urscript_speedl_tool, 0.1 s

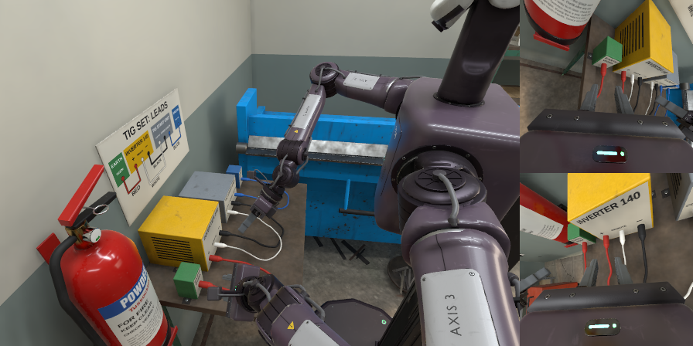R -56 614 589, -62 73 -27, 15 45 88, 31. L -91 613 383, -51 68 54, 15 -54 83, 31. Base. Camera 756, -1 57 82, 100 1 0

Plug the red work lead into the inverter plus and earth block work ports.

halt
